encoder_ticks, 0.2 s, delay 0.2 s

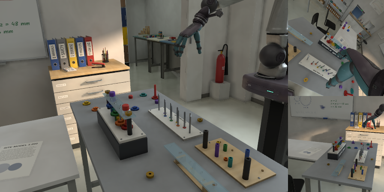R joints 12 -2 -14 109 23 41 -39, 463 -127 358, 0 0 -100, 100 0 0, 96, tips 15 -11 123, 21 104 125, 4 105 125, -13 105 122, -28 104 103. Torso joints 754. Base. Camera 1103 753 532, -39 -86 -34, -91 42 -4
2187,2025,1892,3291,2309,2516,1601,96,15,-11,123,21,104,125,4,105,125,-13,105,122,-28,104,103,754,0,0,2048

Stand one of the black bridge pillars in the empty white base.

2149,2037,1930,3312,2320,2481,1594,63,15,10,124,21,83,126,4,84,125,-13,84,122,-27,89,109,754,0,0,2048
